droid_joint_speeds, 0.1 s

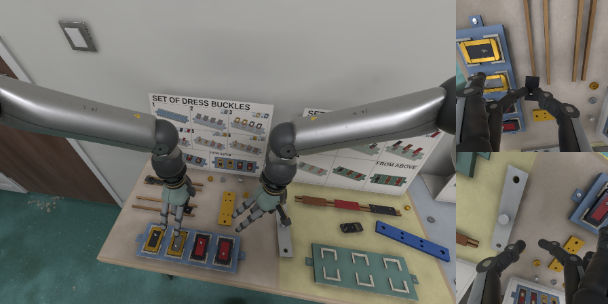R joints 94 31 -118 115 -64 -7 62, 433 -137 81, 0 1 -100, -32 95 1, 20, tips 0 -20 145, 23 102 129, 0 18 147, -23 96 135. L joints 101 22 -127 108 -55 -1 -31, 468 120 81, 1 0 -100, 92 -40 1, 6, tips 0 10 145, 23 -81 144, 0 -14 147, -23 -87 141. Torso joints 792. Base. Head -3 49. Camera 134 -5 715, 66 -3 -75, -5 -100 0

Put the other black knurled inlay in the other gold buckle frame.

[0.03, 0.02, 0.02, 0.03, -0.02, 0.02, 0.01, 0.84, 0.000, 0.000, 0.000, 0.000, 0.000, 0.000, 0.000, 0.000, 0.000, 0.000, 0.000, 0.000, 0.08, 0.15, -0.07, 0.47, 0.08, -0.19, -1.48, 1.00, 0.000, 0.000, 0.000, 0.000, 0.000, 0.000, 0.000, 0.000, 0.000, 0.000, 0.000, 0.000, -0.017, 0.000, 0.000, 0.00, 0.00, 0.00]
